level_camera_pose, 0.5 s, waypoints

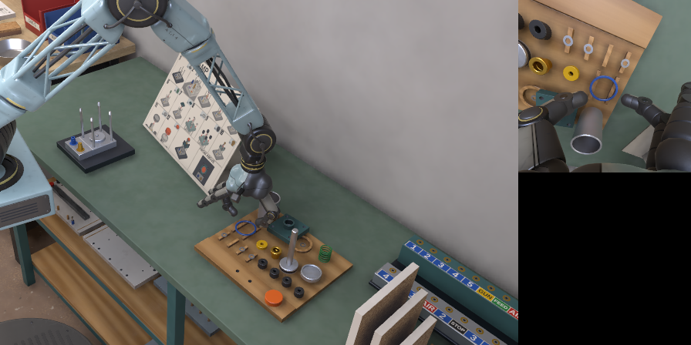R 78 1128 1248, 0 100 0, -89 0 46, 55, tips 0 -40 163, 30 125 157, 0 38 166, -30 125 157. Camera 1187, 6 61 79, 100 -10 0
R519782562500600500411500546055t500500500i500500500m500500500r500500500

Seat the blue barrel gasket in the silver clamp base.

R520789562500600500411500546055t500499500
